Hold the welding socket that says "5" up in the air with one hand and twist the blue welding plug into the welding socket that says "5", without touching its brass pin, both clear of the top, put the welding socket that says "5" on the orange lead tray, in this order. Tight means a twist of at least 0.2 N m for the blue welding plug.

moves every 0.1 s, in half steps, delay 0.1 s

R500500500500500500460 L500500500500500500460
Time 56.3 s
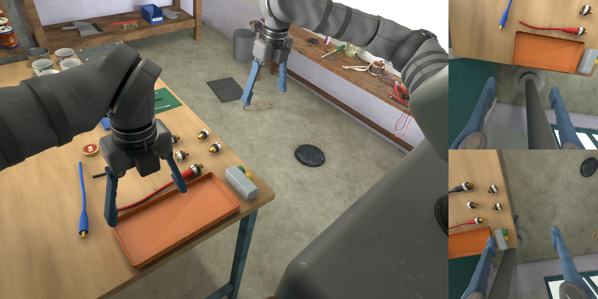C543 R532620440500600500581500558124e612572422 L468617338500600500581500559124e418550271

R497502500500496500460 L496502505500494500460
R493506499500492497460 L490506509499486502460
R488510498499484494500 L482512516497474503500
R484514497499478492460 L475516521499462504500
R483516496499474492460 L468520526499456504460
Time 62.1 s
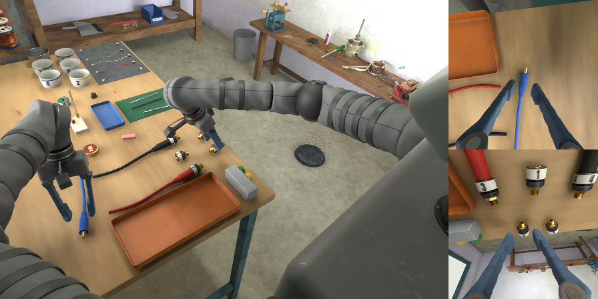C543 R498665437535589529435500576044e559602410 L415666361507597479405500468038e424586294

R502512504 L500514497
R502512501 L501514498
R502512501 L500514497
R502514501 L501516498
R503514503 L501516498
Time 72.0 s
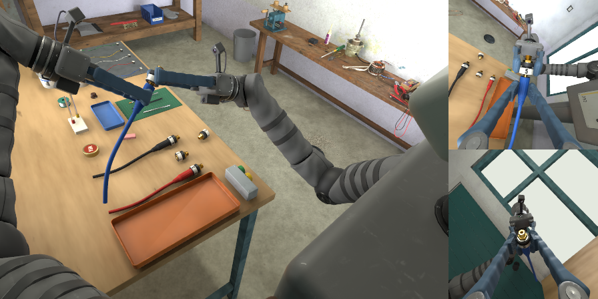C543 R463581393415466458447552567028e577647381 L461590385578557526557451434020e427592296

L503498503498502496500
L505496507497504495500
L507492511497504495500
L508490512
L507490511
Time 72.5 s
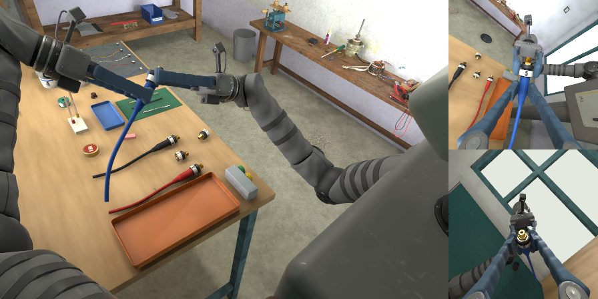C543 R463581393415466459447552567028e577647381 L461589386580555523555449434020e428591298

hold
L505494507
L505496507503498503500
L503496505505494507500
L503496505510490513500
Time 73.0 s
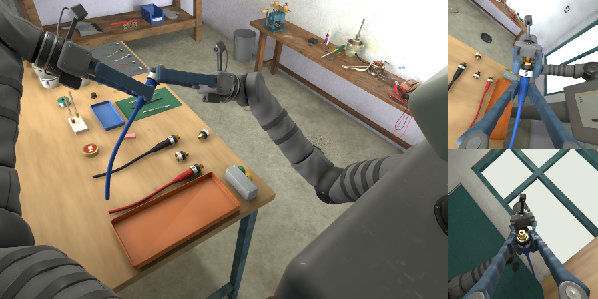C543 R464581394415466459447552567028e578647381 L462589387579556524556450434020e428590299

L502498504512484520500
L502498504515482526500e494524479
L503496505512486520500
hold
L503496505
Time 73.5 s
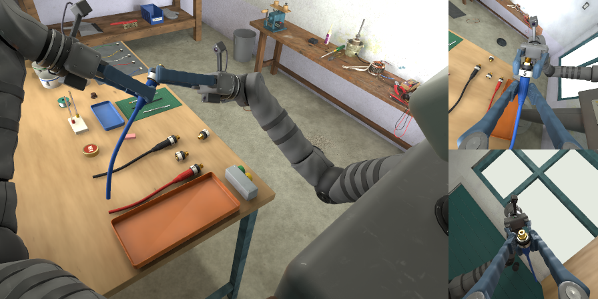C543 R464581394415466459447552567028e578647381 L461589387568564536568463437020e426594295

hold
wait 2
R494506492493506486500 L503496505506494508500
R494506492488514474500 L503496505510488513500
R494506492484520466500 L505496504515484520500
R495506491483522465500 L505496504515484523500
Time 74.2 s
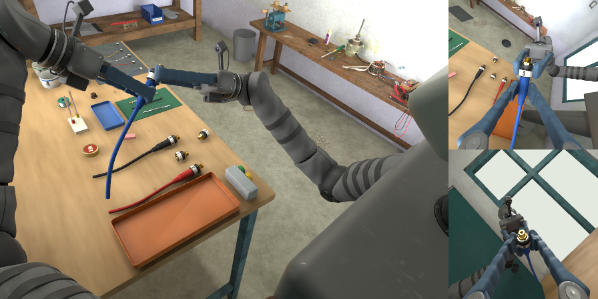C543 R463581394411471465455559567028e580647382 L461589387563566540572468439020e426594294

R494506492481524466500 L503496505515484523500
R496506492480524465500 L502496504514484524500
R496506492480524465500 L501500498515484523500
R495506493480522465500 L498502496515482523500
R495504493480522465500 L497502495515482523500
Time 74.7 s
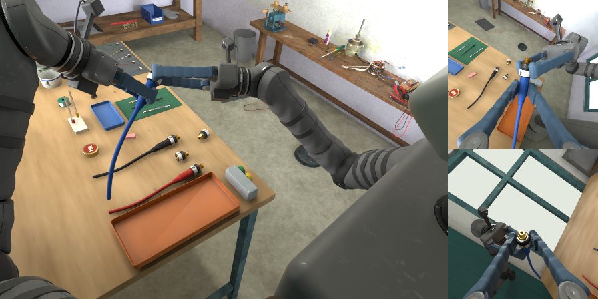C543 R463582394402492484483575564028e589642391 L461589387546571553583486446020e425597290

R497502497480524465500e459478518 L498500499514484524500
R498502499477524465500 L499500502514484524500
R497502500477526465500 L499500502512484523500
R497502500477524465500 L499500502513484522500
R500500500478524466500 L499498502513486522500
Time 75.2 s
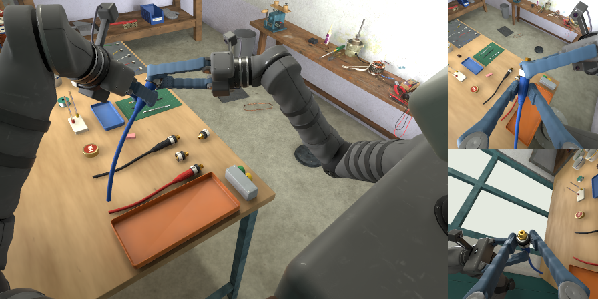C543 R463582394401516502515583553028e582637395 L461590386526572564590505457020e423598285

R500500500478524466500 L499498502513486522500
R500500500480524468500 L499498502513486522514
R500500500485518477500 L499500502510490516500
hold
L502500501
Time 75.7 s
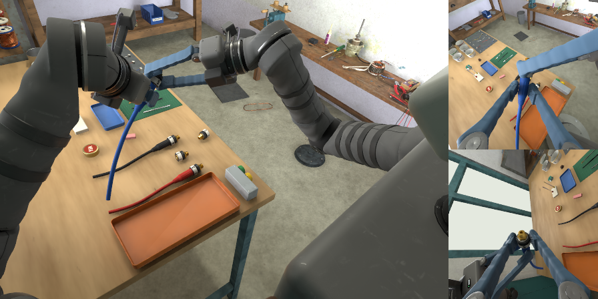C543 R463583394408538514540583539028e572624404 L460589386509569572592522468031e423598284

R500500500499500502500 L502500501500502497500
R498498499504494508500 L502500501493508489500
R498498499507488516500 L500502500488514480500
R500498500512484523500 L501502498485520472500
R502498501514482527500e541558464 L501500498484524469500
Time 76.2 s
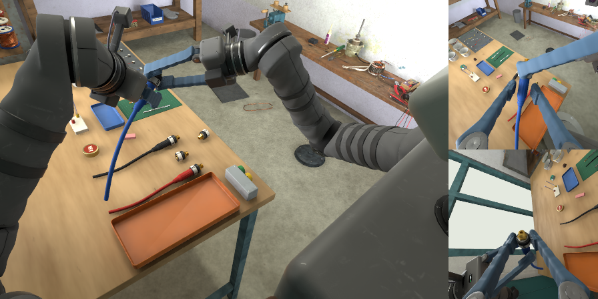C543 R462582394406532510533584542028e574627402 L460590386519571568591512461034e423598284

R500498500515480528500 L503500500483524467500
R500498500515480528500 L503500500483524467500
R500498500514482527500 L504500498483524467500
R500498500513482529500 L501498498484524469500
R500498500513482529500 L501498498484524469500
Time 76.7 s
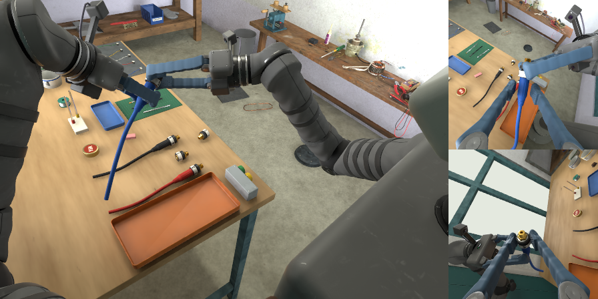C543 R462582394401515501513584554028e581635396 L461590386544571554584488447034e424598287

R501498498514482527500 L501498498486522470500
R502498501510488519500 L503500500489516478500
hold
hold
L500500500500500500466
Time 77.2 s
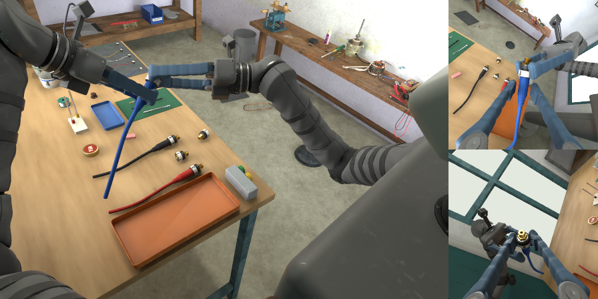C543 R463582394400501492496580560028e587640393 L461589386561567542574471439034e425596291

L500500500500500500500
hold
hold
hold
hold
R500500500498500499500
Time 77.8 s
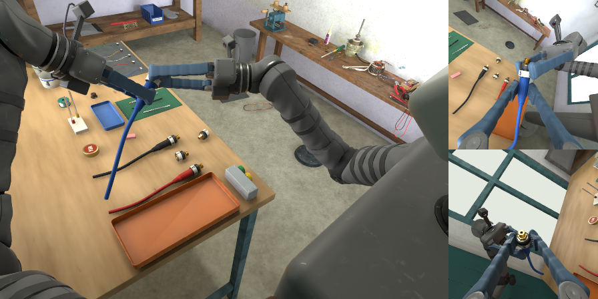C543 R463582394400501492496580560028e587640393 L461590386561567542574471439020e425596291

R498500499493506489500
R498502499488514480500
R500502500485520472500
R500502500483524467500
R499502502481524466500
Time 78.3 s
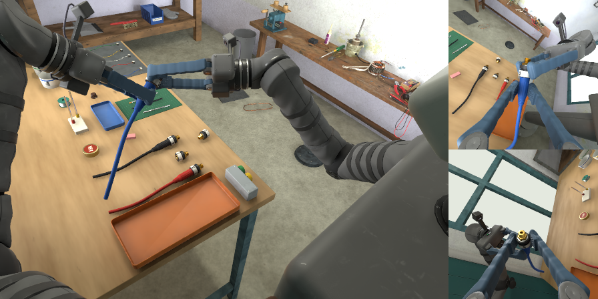C543 R463582394401514501513584553028e582636396 L461590386562566542574470439020e425596291

R499502502481524466500
R500502500480522468500e443442534
R500502500482522469500
R500500500487516478500
R500500500
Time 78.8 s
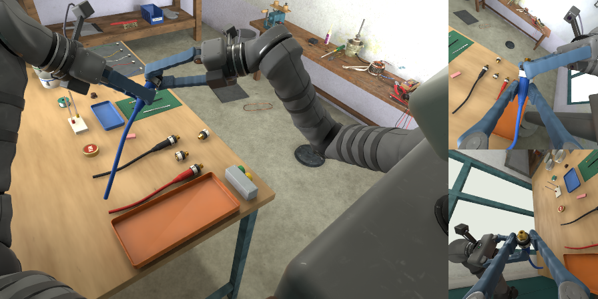C543 R463583394408537514540583539028e571624403 L461589386561567542574470440020e425596291

hold
hold
hold
L500500500505492509500
L499500502512486520500
L499500502515478528500
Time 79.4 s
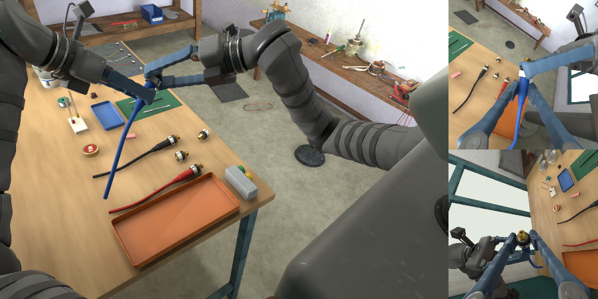C543 R463583394409539514541583537028e571623404 L461590386559568544576473441020e425596290

L499500502516476531500
L499500502516476531500
L499500502517476530500
L497500500518476531500
L496500502518476531500
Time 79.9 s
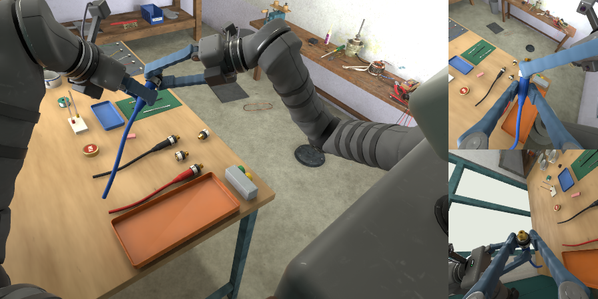C543 R463583394409539514541583538028e571623404 L461590386534572560588498453020e423598285

L496500502517476533500
L497500503517478530500
L499500502512484520500
hold
hold
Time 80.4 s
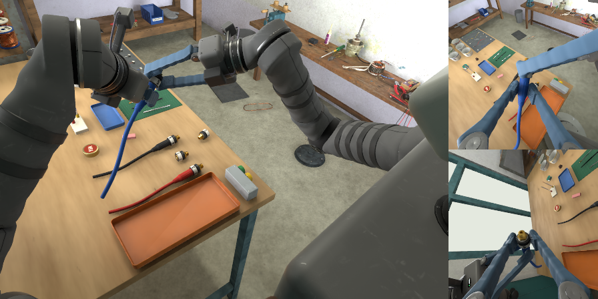C543 R463583394409538514541583538028e571623404 L460590386510570571592520467020e422597283

hold
hold
L499500502507492511500
L499500502512484520500
L499500502515478528500
L499500502517478530500
